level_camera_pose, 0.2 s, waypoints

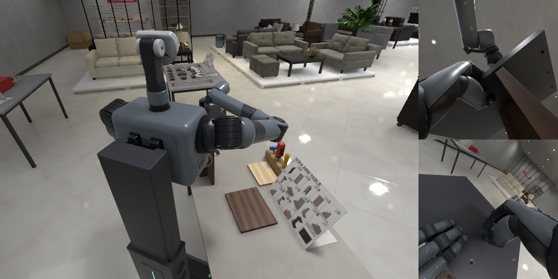R -35 572 1131, -7 99 11, -59 -13 80, 10, tips 17 34 123, 25 60 124, 6 60 124, -14 61 121. L -53 599 1071, -25 -23 94, -16 97 20, 11, tips 18 -32 123, 25 -60 125, 6 -59 124, -14 -58 121. Base. Camera 1799, -1 56 83, 100 1 0
R491643533493599511441487580010t500500500i500500500m500500500r500500500 L487650518475477594484597520011t500500500i500500500m500500500r500500500 B500500500

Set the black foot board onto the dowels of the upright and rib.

R491646533493599510441487580011t499498501 L487649517475476594484597520000t500488497i499509497m500504498r500501499
